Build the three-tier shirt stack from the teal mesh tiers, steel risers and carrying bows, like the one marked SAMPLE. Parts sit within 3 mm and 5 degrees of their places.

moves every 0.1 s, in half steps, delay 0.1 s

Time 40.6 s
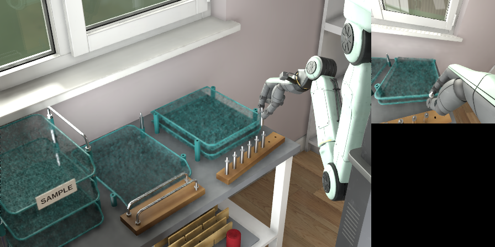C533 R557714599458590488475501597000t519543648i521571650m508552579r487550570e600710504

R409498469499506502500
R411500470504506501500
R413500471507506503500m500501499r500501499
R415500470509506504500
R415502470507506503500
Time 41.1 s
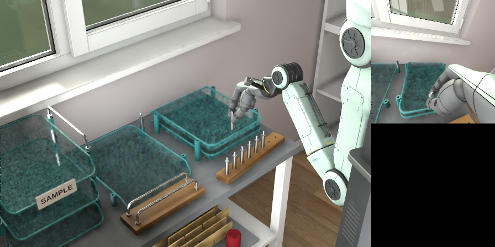C533 R531714591457590493481498598001t519543648i521571650m508554576r487551567e601710502

R413502471505506504500
R408502471503506503500
R404502470497506501500
R403508467494506500500
R414528473494506500500
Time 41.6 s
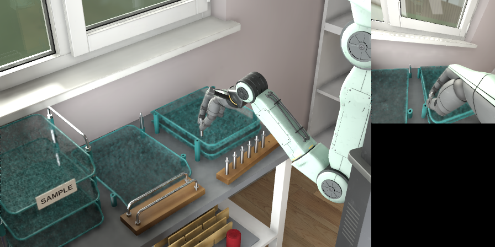C533 R506715582456590498488496599001t519543648i521571650m508554576r487551567e597710506

R433550479494504500500
R464550488496502500500
R489540496
R500524500
R502510501
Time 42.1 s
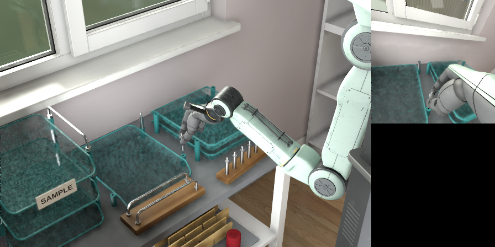C533 R493726578457590496490500600001t519543648i521571650m508554576r487551567e592709509

hold
hold
hold
R503500499
R501504498
R501506498
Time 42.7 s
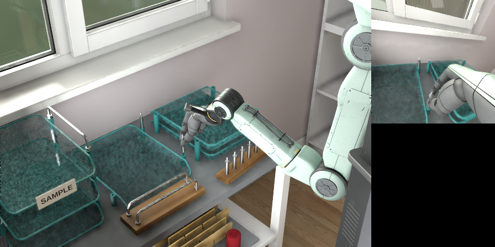C533 R494727578456590496490500600001t519543648i521571650m508554576r487551567e593709508

R501510498
R500514500
R500500500
hold
hold
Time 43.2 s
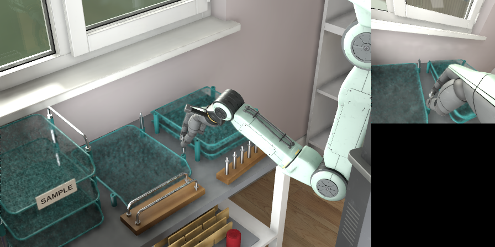C533 R493727578456590496490500600001t520542648i521570650m508554576r487551567e593710508

hold
hold
hold
R500498500
R502494501
R502492501
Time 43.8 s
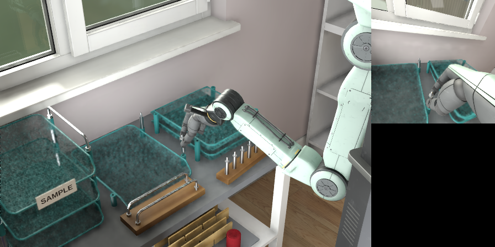C533 R493727578457590496490500600001t520542648i521570650m508554576r487551567e593710508

R501500498
R500508496
R501508496
R501506498
R500504500
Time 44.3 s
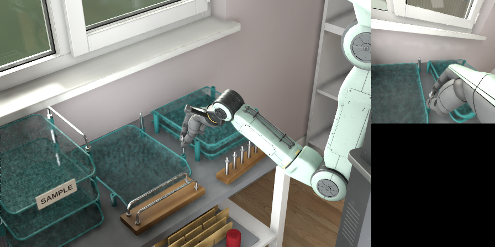C533 R494727578457590496490500600001t520542648i521570650m508554576r487551567e593710508

R500504500
R500504500
R500504500
R500506500
R502506501
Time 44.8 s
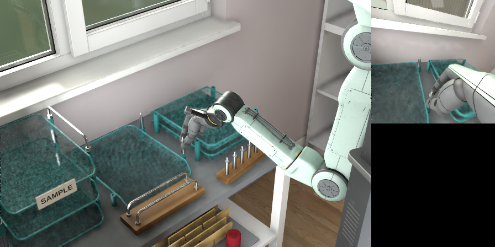C533 R494728578457590496490500600001t520542648i521570650m508554576r487551567e594710507

R502508501
R500508500
R500510500
R500510500
R500506500
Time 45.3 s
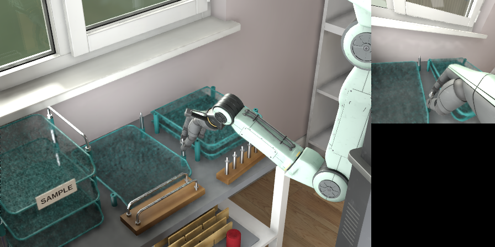C533 R494731578456590496490500600001t520542648i521570650m508554576r487551567e594710507

hold
hold
R500506500t501505499i501496499
Rt500501500i500499500
Rt500499500i500501500
hold
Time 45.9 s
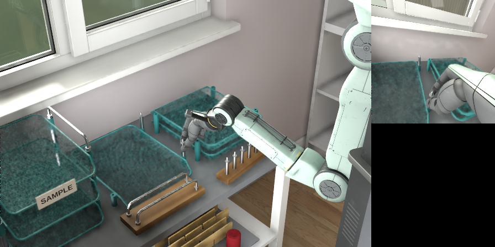C533 R494731578456590496490500600002t520542649i522571650m508554576r487551567e595710507

R500500500t500499500i500501500
R500496500t500499500i500501500
R500494500t500495500i499505500
R500490500t500491500i499509500m500498504r500498505
R500482500t500489500i498511500m500499504r500498506
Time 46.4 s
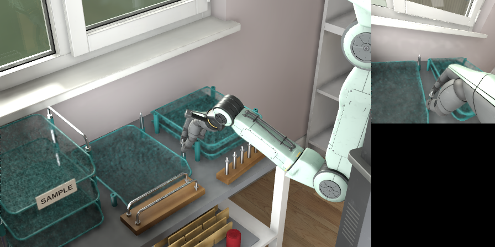C533 R494731578456590496490500600006t520539649i521574650m508554576r487551567e594710507

R504474500t500491500i499508500m500499508r500499506
R528462506500496500500t500495500m500500506r500499507
R552456516500492500500m500500503r500499506
R576472520500488500500m500500503r500499505
R590490524500484500500r500500502
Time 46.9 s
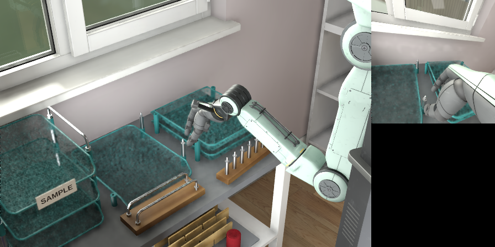C533 R498724579456590495488500599022t520527649i520585650m508552584r487549576e595710507

R593498527500484500500m500500503
R589500525500486500500m500500503
R585500524498486499500
R585500524499486497500
R583500523501488498500
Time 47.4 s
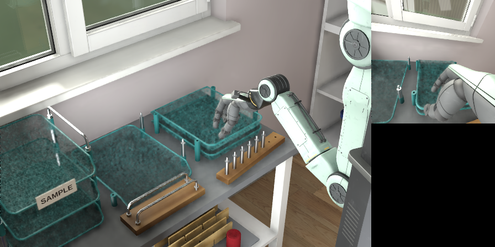C533 R525721585457590488473500596023t520527649i520585650m508552589r487548579e602710499

R583500523500488500500
R583500523500486500500
R583500523501486498500
R585504524499486497500
R575510522499488497500
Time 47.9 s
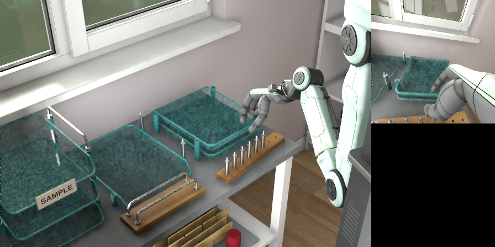C533 R548721592459590483460499592023t520527649i520585650m508552589r487548579e600710499

R550518515501492498500
R523520507
R507512503499498497500
R502504501
hold
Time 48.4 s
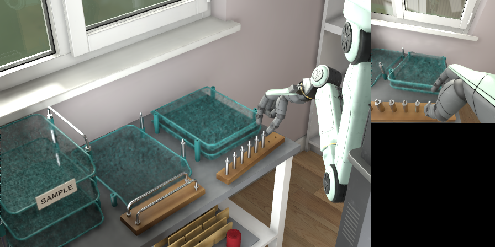C533 R560725595461590480454500589023t520527649i520585650m508552589r487548579e600710503

R500502500
hold
hold
R500510500t500501500
R501524498t500505500i500496500
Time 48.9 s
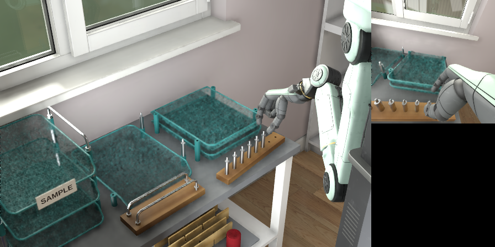C533 R561725595461590480454500589023t520527649i520585650m508552589r487548579e600710503

R499538497t500505500
R498548499t500505500i500496500
R500542500t500504500i501496500
R500528500t500504500i501496500
R500514500t500504500i501496500
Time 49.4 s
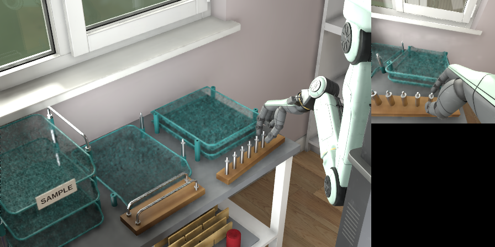C533 R560736595461590479454501589013t520534649i521580650m508552589r487548579e600710499

Rt500504500i500496500
Rt500504500i500496500
Rt500504500i500496500
Rt499504500i500496500
Rt499505500i500496500
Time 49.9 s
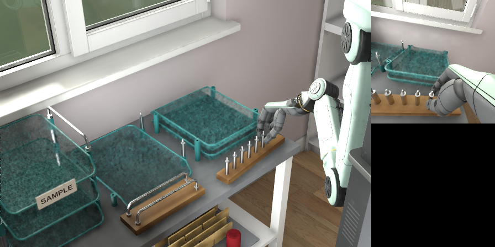C533 R560737595461590480454500589004t520540649i521574650m508552589r487548579e600710498

Rt500505500i501495500
Rt500502499i500498499
Rt501505498i501495498m500500499r500500499
Rt501509497i501491497m500500496r500500496
R500498500t501510497
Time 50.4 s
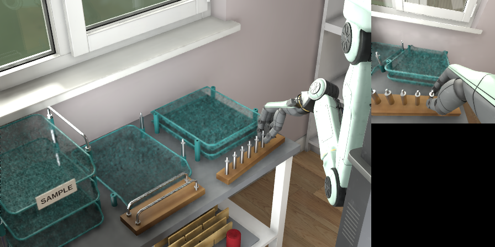C533 R560737595461590480454500589001t520542649i521571650m508552589r487548579e600710498

R500482500i502491497m500500496r500500496
R498462499t501510497m500500496r500500497
R489438500m500500496r500500497
R474422496m500500496r500501497
R445428492
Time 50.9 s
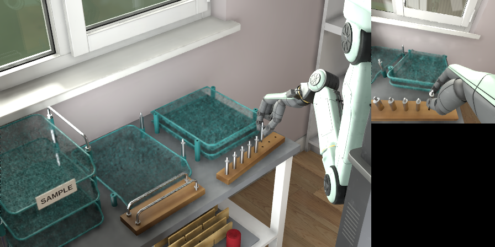C533 R559726594461590480454500589000t520543648i522571650m508552582r487548573e600710501

R416444489499498502500m500500496r500501497
R401466486
R396482486500498500500m500501497r500501497
R392494485500498500500
R392500485501498503500
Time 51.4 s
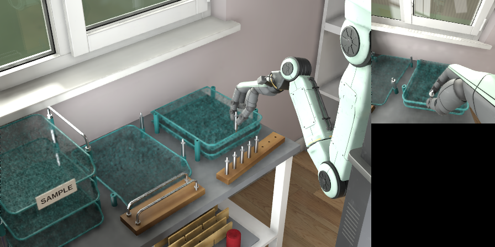C533 R534715591462590479453501588000t520543648i522571650m509553577r487550568e598710508

R392500485501498503500m500501499r499501499
R392500485499498502500
R392500486499498502500
R392502486501498503500
R392502485501498503500
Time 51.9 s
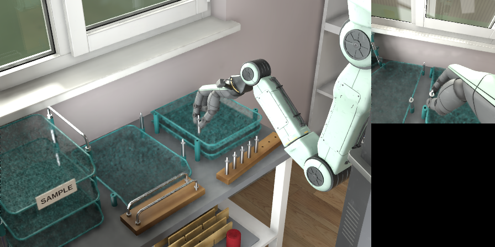C533 R504715587462590478451501587001t520543648i522571650m508554576r486551567e591709516

R392500485
R392500486500498500500
R392500486
R392500486501498503500
R394502485501498503500
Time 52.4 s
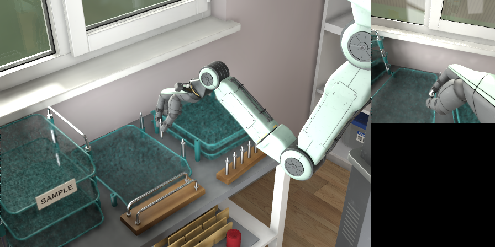C533 R473715582463590477449501586001t520543648i522571650m509554575r486551567e575705523

R394502485
R394500487502498501500
R392500486
R392502486
R394502487499498502500t502510497
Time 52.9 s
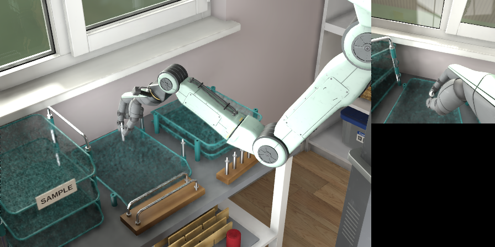C533 R443715578463590477448501585001t520543648i522571650m509554575r486551567e556697528

R395502488
R397504489
R402510488502500501500
R418520490502498501500
R435528492
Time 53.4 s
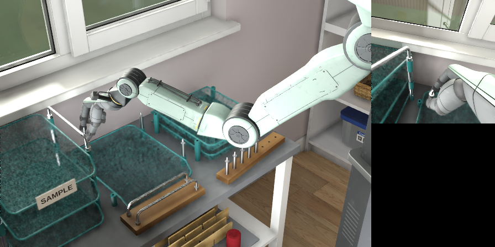C533 R415717574464590476446501584001t520543648i522571650m509554575r486551567e535682531

R448534497
R468536499
R489534502
R499524504
R501510503
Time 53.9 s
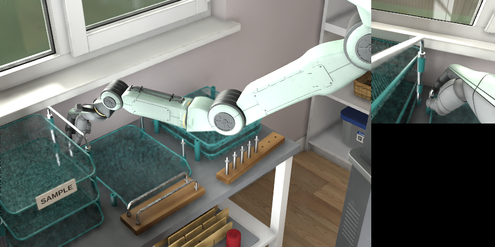C533 R405726573464590476446501584001t520543648i522571650m509554575r486551567e526672532

R501504503
hold
hold
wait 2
R502502501
R502506501
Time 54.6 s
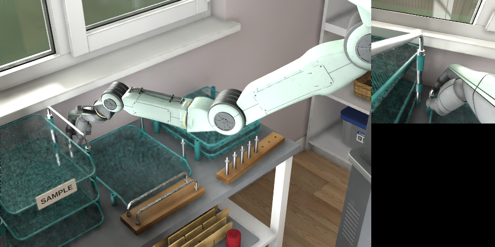C533 R405726573463590476446500584001t520543648i522571650m509554575r486551567e526672532

R500510500
R500510500
R501508498
R503510499
R500512500
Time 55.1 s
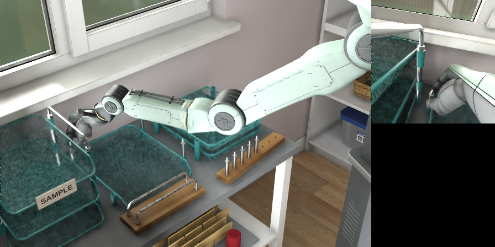C533 R405729573463590476446500584001t520543648i522571650m509554575r486551567e526672532

R500510500
R500506500
R500506500
hold
hold
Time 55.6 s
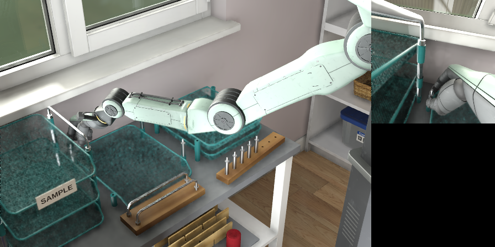C533 R405732573463590476446500584001t520543648i522571650m509554575r486551567e525671532

hold
R502500501t501505499i500495499
Rt499500500i500499500
Rt500499500i500501500
hold
